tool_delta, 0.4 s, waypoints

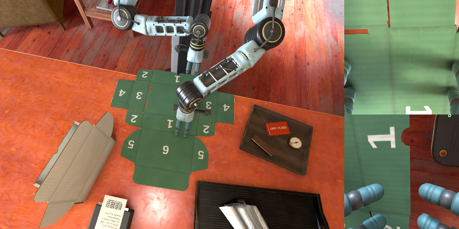R 108 710 517, -4 98 -21, 17 21 96, 32, tips 19 -24 109, 19 24 109, -19 24 109, -19 -24 109. L 65 729 282, 0 100 0, -18 0 -98, 112, tips 18 67 131, 19 -67 131, -19 -66 131, -19 67 131. Base. Camera 744, 2 92 39, 100 -2 0

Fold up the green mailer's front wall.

R499500500500500500501t500500500i500500500m500500500r500500500 L505496506500501505490t500496501i500503501m500501500r500495502
